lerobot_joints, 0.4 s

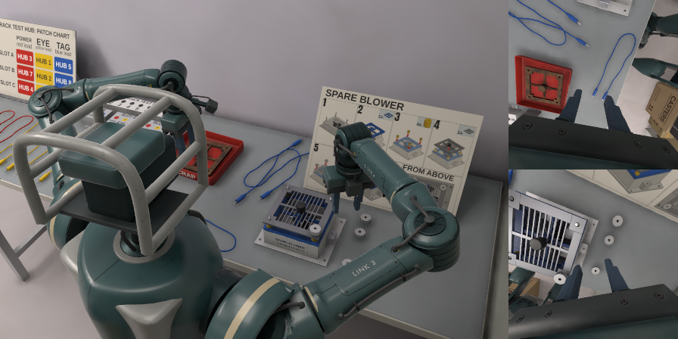R joints 105 31 -101 90 -76 86 11, 494 -127 141, 0 1 -100, 73 -69 -1, 42. L joints 128 63 -107 115 -68 98 -27, 379 279 223, 1 0 -100, -98 -22 -1, 42. Torso joints 365. Base. Camera -224 -486 968, 56 50 -66, 62 -78 -7
{"right_j1.pos": 105.4, "right_j2.pos": 31.2, "right_j3.pos": -101.1, "right_j4.pos": 90.3, "right_j5.pos": -76.4, "right_j6.pos": 86.3, "right_j7.pos": 10.9, "right_grip.pos": 38, "left_j1.pos": 127.7, "left_j2.pos": 63.4, "left_j3.pos": -107.3, "left_j4.pos": 115.4, "left_j5.pos": -68.2, "left_j6.pos": 97.9, "left_j7.pos": -26.6, "left_grip.pos": 38, "t1.pos": 365.3, "forward.pos": 0.0, "left.pos": 0.0, "turn_left.pos": 0.0}

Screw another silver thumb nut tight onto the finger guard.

{"right_j1.pos": 97.8, "right_j2.pos": 29.9, "right_j3.pos": -100.1, "right_j4.pos": 80.2, "right_j5.pos": -81.7, "right_j6.pos": 84.4, "right_j7.pos": -39.3, "right_grip.pos": 38, "left_j1.pos": 127.7, "left_j2.pos": 63.4, "left_j3.pos": -107.3, "left_j4.pos": 115.4, "left_j5.pos": -68.2, "left_j6.pos": 97.9, "left_j7.pos": -26.6, "left_grip.pos": 38, "t1.pos": 365.5, "forward.pos": -0.1, "left.pos": -0.1, "turn_left.pos": 0.0}
